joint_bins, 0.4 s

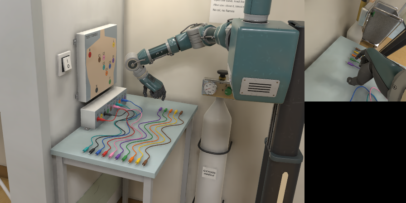R joints 68 66 -92 76 -99 103 26, 396 -508 74, 2 -36 -93, -99 13 -8, 48, tips 15 4 124, 15 90 125, 6 43 74, -10 40 66, -22 40 59. Torso joints 751. Base. Camera 222 1074 656, 11 -93 -36, -99 -13 4

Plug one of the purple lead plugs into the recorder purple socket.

127 128 129 124 129 127 129 127 128 128 128 128 128 128 128 128 128 128 128 128 128 128 128 128 128 128 128
